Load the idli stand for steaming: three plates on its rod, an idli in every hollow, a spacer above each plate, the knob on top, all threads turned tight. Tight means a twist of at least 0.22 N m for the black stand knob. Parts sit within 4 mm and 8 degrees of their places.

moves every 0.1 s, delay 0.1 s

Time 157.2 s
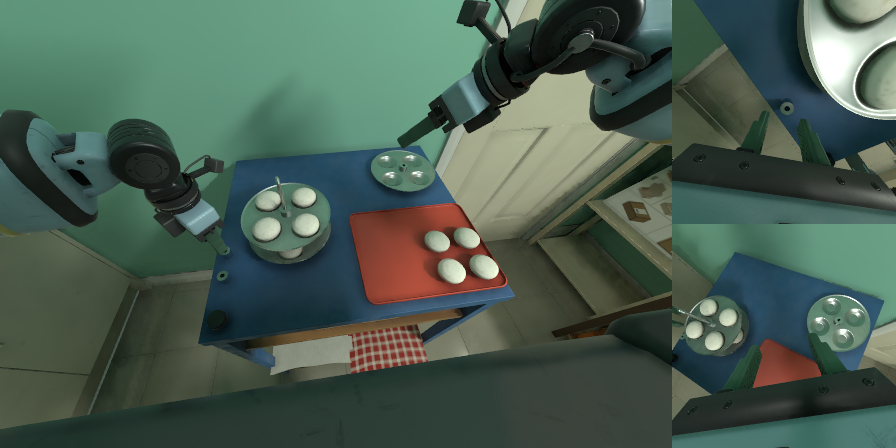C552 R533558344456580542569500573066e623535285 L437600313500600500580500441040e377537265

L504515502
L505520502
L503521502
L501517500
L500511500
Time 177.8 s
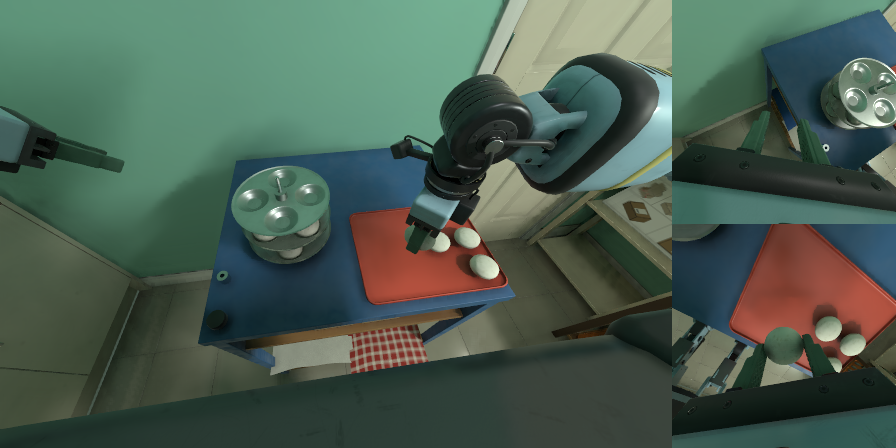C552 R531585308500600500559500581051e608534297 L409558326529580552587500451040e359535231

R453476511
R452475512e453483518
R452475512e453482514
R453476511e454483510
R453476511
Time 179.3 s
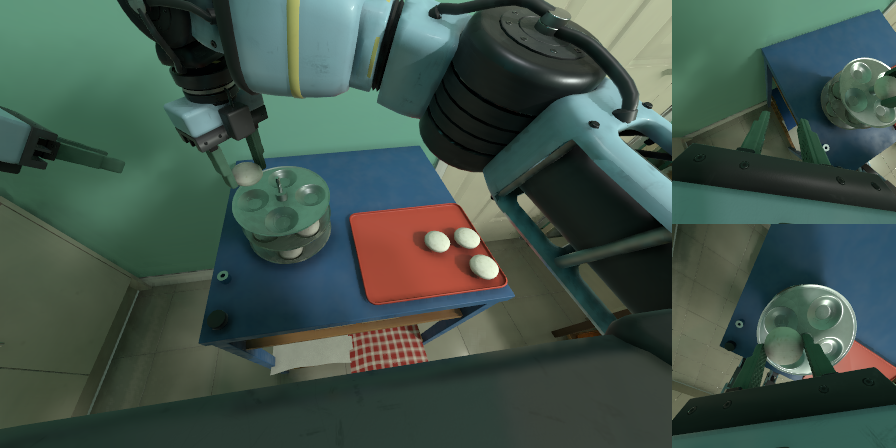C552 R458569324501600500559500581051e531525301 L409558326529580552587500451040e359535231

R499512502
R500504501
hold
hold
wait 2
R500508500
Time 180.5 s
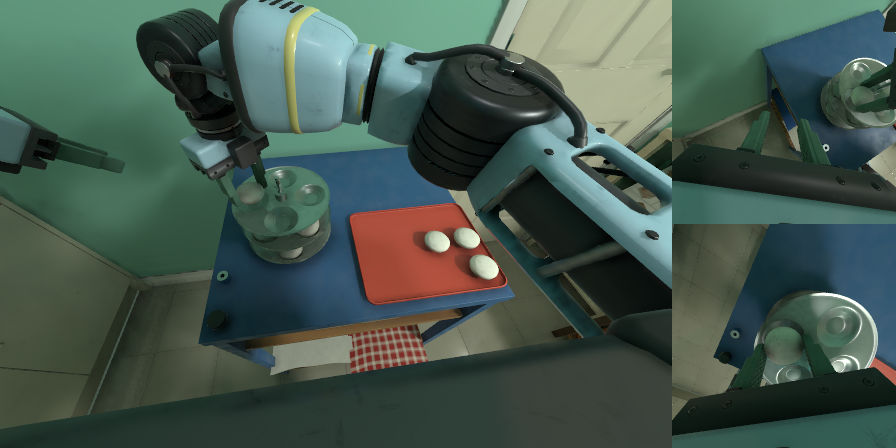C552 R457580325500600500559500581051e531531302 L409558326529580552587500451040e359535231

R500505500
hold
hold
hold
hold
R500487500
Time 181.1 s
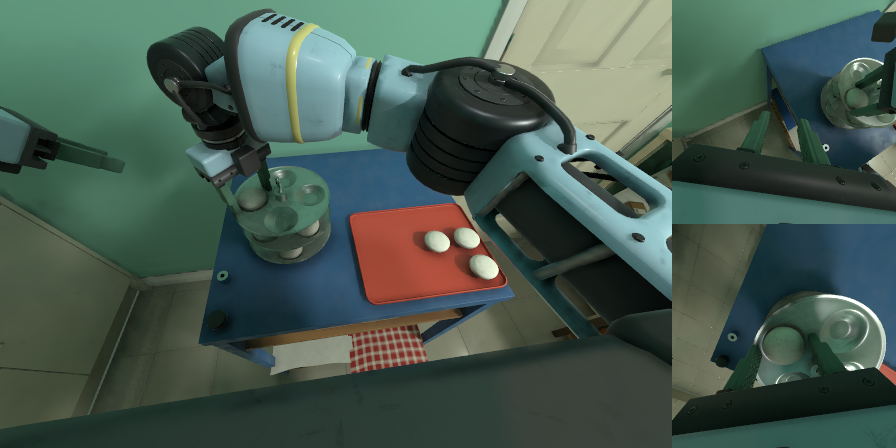C552 R457582325500600500559500581066e531532302 L409558326529580552587500451040e359535231

R504475499
R520477498500501500500e522482505
R538488498500502500500e542487512
R549498498e554497514
R552504498499502500500
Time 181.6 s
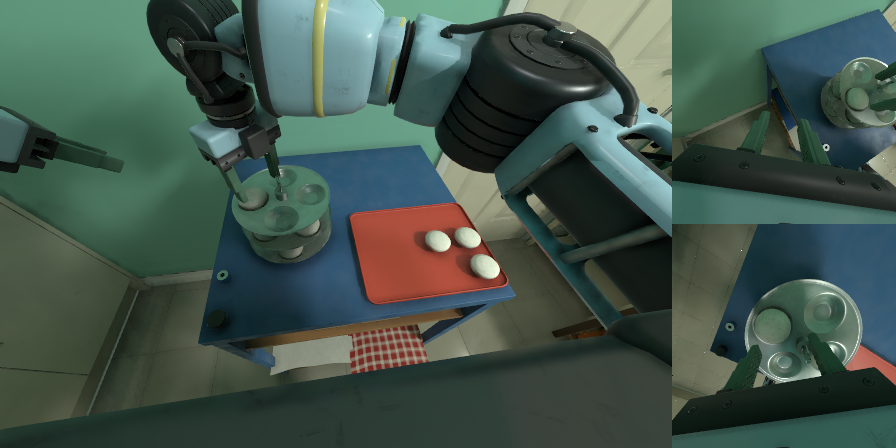C552 R469573325500600501561499580066e547525306 L409558326530580552587500451040e359535231

R553509497499502500500
R552508497500502500500
R553509497500502500500
R554509497499502499500
R553509497499502499500
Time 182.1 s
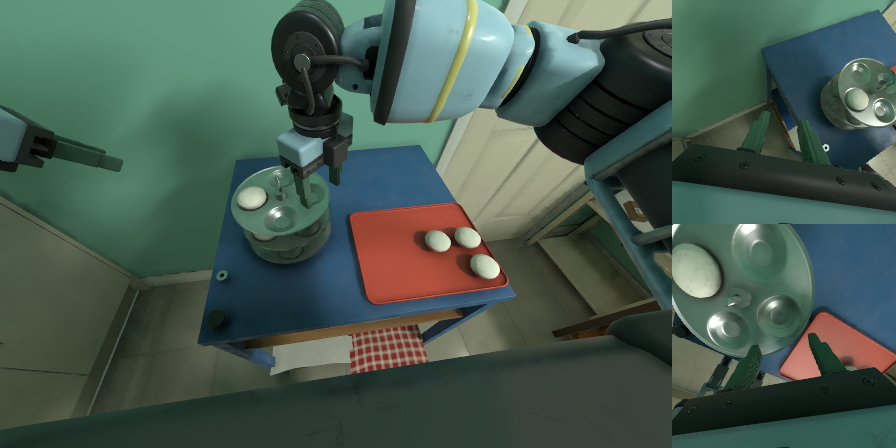C552 R497577323499600501563500577066e577528307 L409557326530580552587500451040e359534230

R553509497499502500500e551505489
R553509496499502500500e549503485
R553509496500502499500
R553509497500502499500
R552509497499502500500
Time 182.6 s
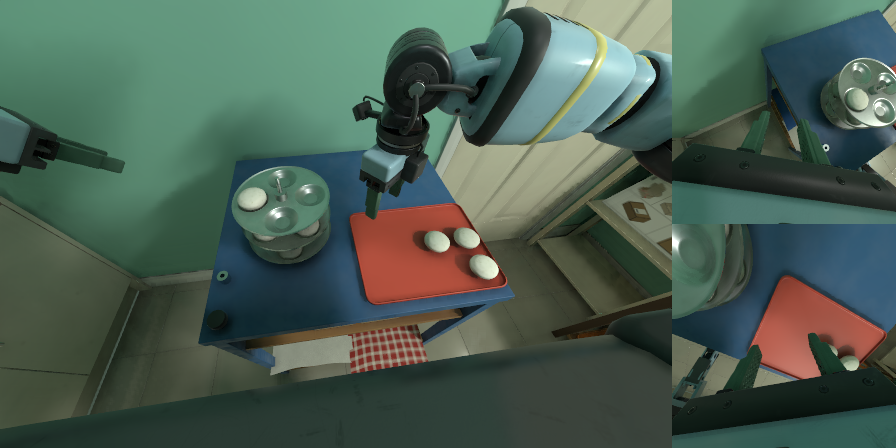C552 R526582322500600501566500575066e604532299 L409558326529580552587500451040e359535230

R551513497499502500500
R549517497500502499500
R544522497500502499500e532508474
R536526498
R521524499500501500500
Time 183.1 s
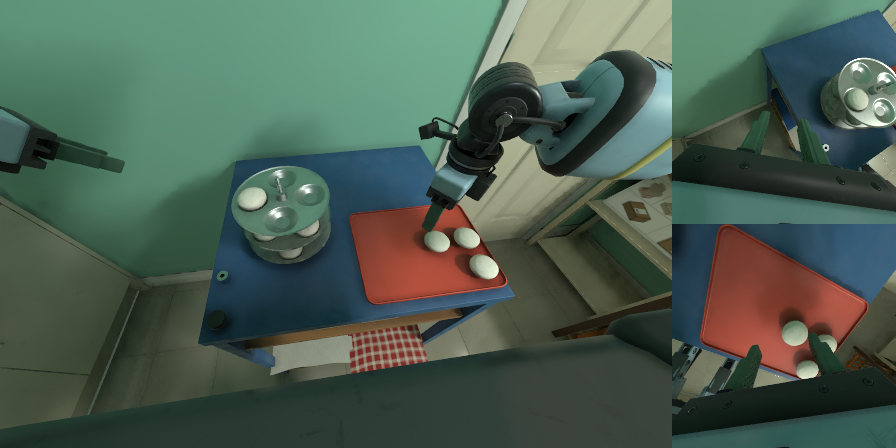C552 R553592321500600500569500572066e623538285 L409558326529580552587500451040e359535231

R508519499
R502510500
hold
hold
hold
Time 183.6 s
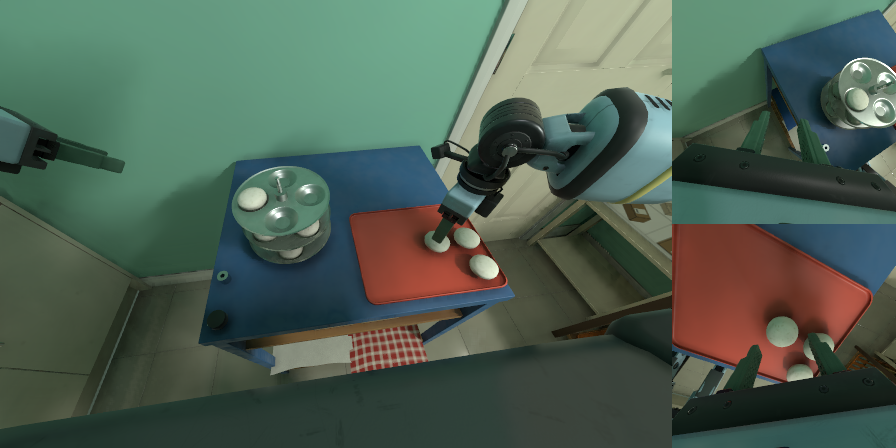C552 R556598321500600500569500572066e625540283 L409558326529580552587500451040e359535231

hold
R499508500
R498517500
R498523499
R499523499
R499519500
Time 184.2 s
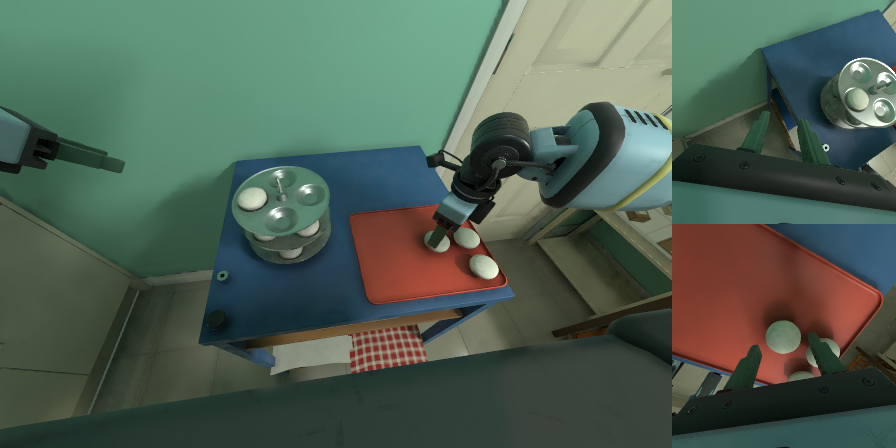C552 R556606320500600500569500572066e624544284 L409558326529580552587500451040e359535230

R500512500
R500506500
hold
R500500500
R500500500500500500483
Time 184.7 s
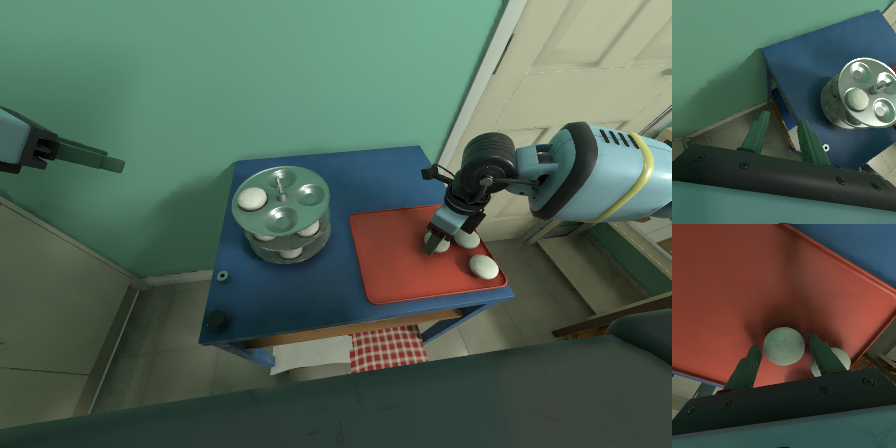C552 R556611321500600500569500572066e624545284 L409558326529580552587500451040e359535231

hold
hold
hold
R500500500500500500493
hold
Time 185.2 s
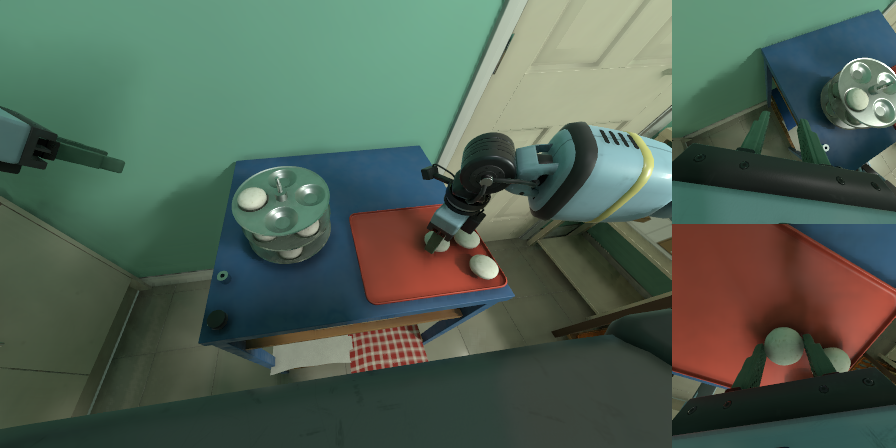C552 R556611321500600500569500572051e624545284 L409558326529580552587500451040e359535231

hold
R499485500
R496470501
R483465505500499500507e488484512
R469466510e476482522
R458469514500498499500
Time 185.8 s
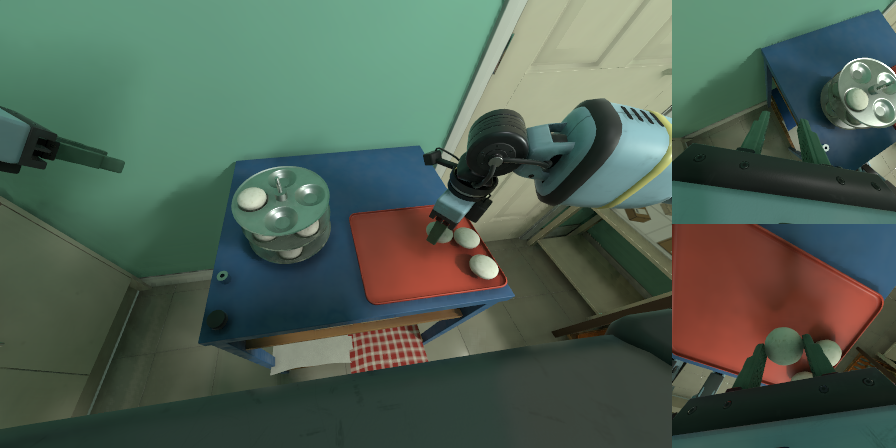C552 R550598322500600500569500573051e619539289 L409558326529580552587500451040e359534231

R453474516500498500500
R451478515500498500500
R451477515500498500500
R452477515500497500500e454485520
R452477516501497501500
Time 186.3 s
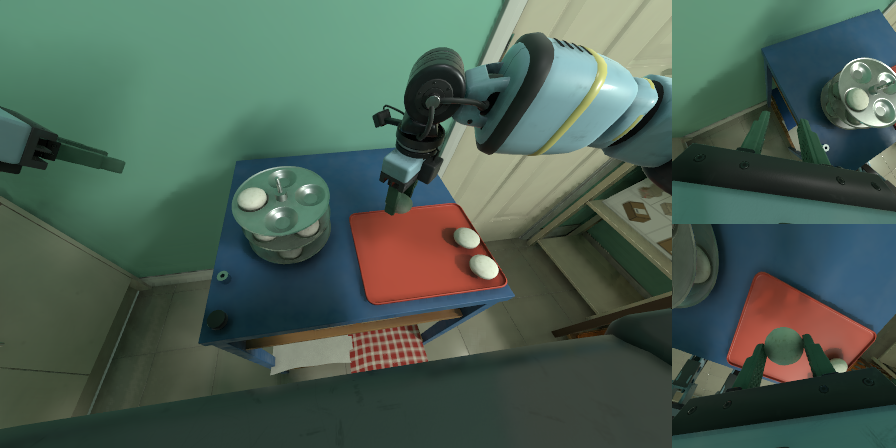C552 R525585330500600499566500575051e594532303 L409558326529580552587500451040e359535231

R453477515501498501500
R453477515501498500500
R452477515500498500500
R451478515500498500500
R450482512501498501500
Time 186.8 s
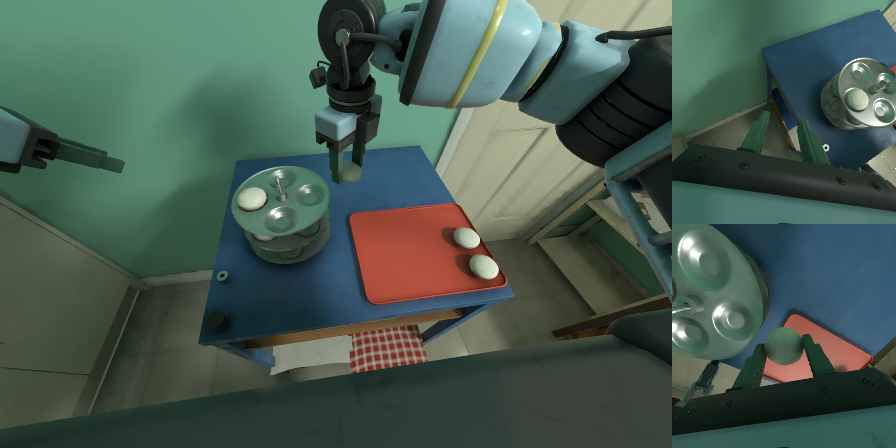C552 R498572338500600499563500578051e566526308 L409558326529580552587500451040e359535231

R448488509501498501500
R448495506501498500500
R453502503501498500500
R469510501
R487515501
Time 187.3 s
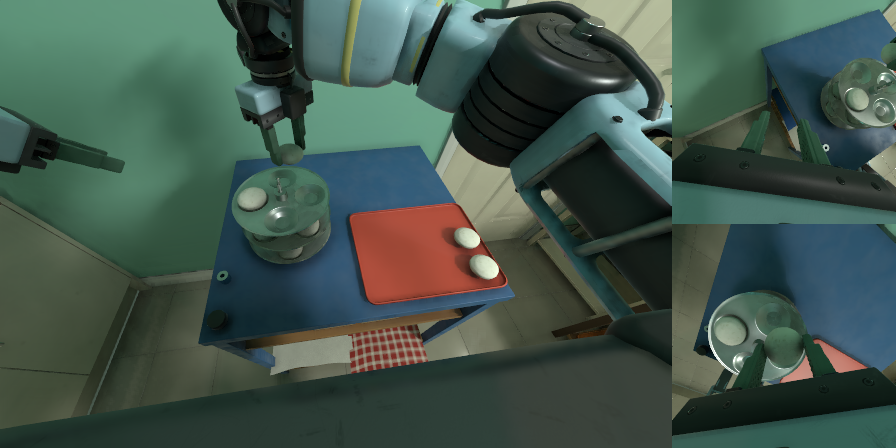C552 R471569341500600499560500580051e537526303 L409558326529580552587500451040e359535231

R498511502
R500504501
hold
hold
hold
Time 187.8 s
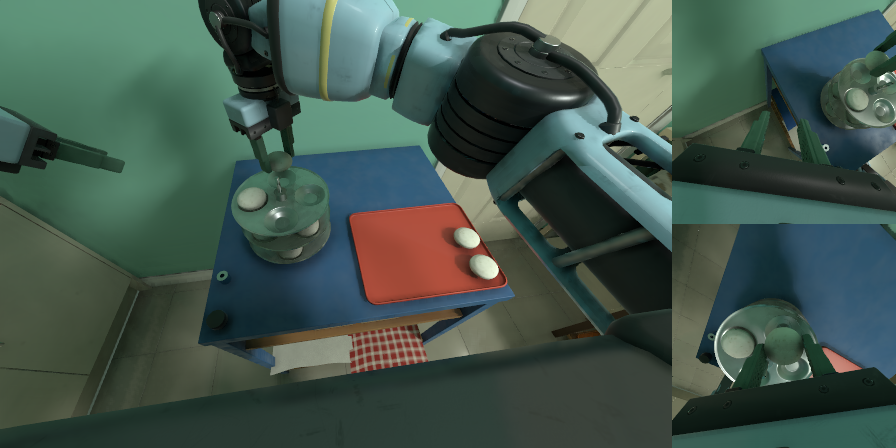C552 R469572341500600500560500580051e537527303 L409558326529580552587500451040e359535231

hold
hold
R500512500
R499523501
R499523501
R499517500500499500515
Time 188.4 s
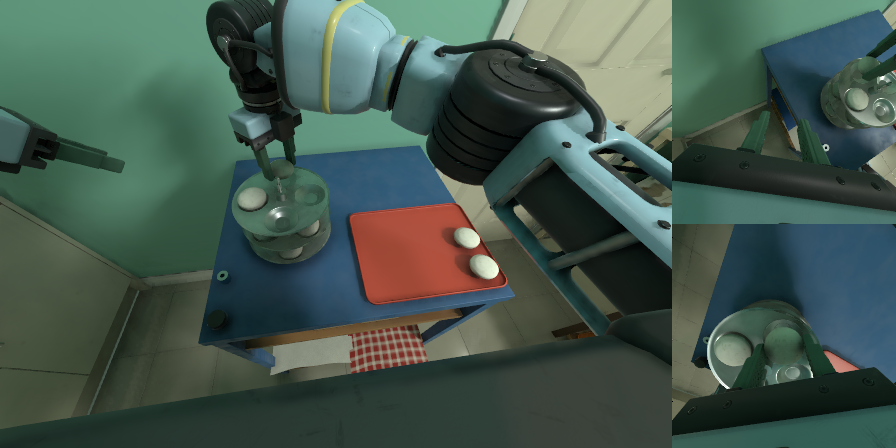C552 R469579341500600500560500580051e537531304 L409558326529580552587500451040e359535230

R500510500
hold
hold
hold
hold
R500485500
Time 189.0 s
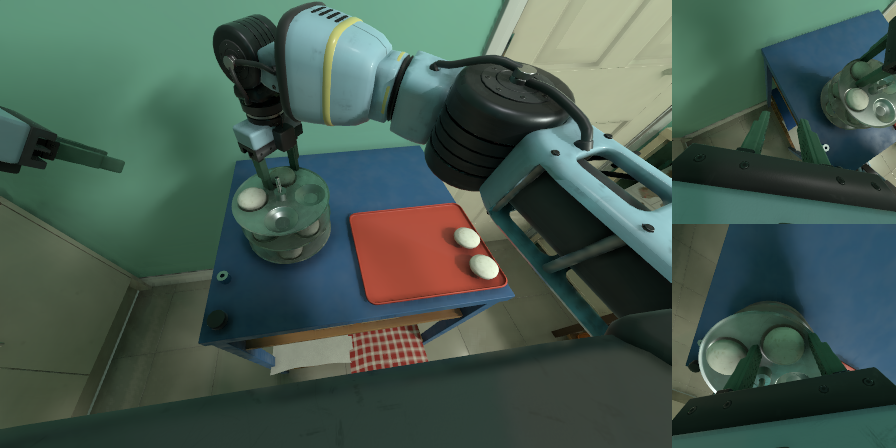C552 R469582341500600500559500581066e537533304 L409558326529580552587500451040e359535230

R504473499
R521478496500502500500
R541492493500504500500e550491511
R552503491500504500500
R554508490500504500500
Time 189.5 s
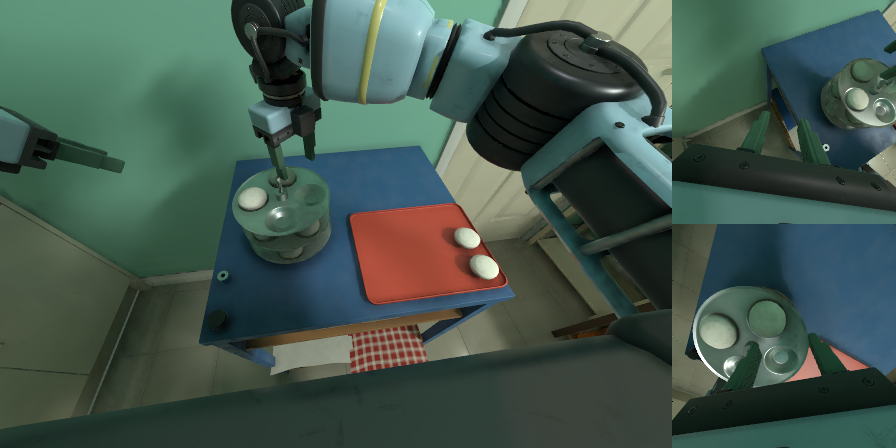C552 R484574339500600501563499578066e555527308 L409558326530580552587500451040e359535230

R554511489499504500500
R554511490499504500500
R554511490499504500500
R554512490499504500500
R554512489499504499500e551504486
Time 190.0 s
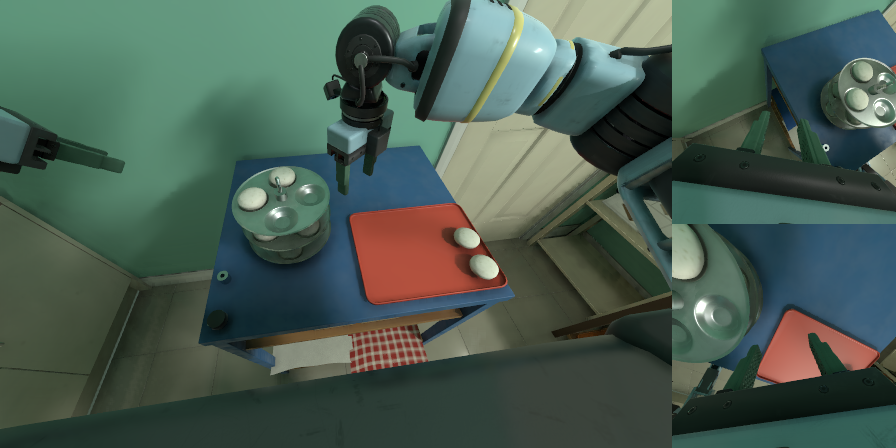C552 R514580334499600501568500573066e587531306 L409558326530580552587500451040e359535230

R555511489499504499500
R554511490500504500500
R554511490500504500500
R554511490499504499500
R554511490499504499500e541505470
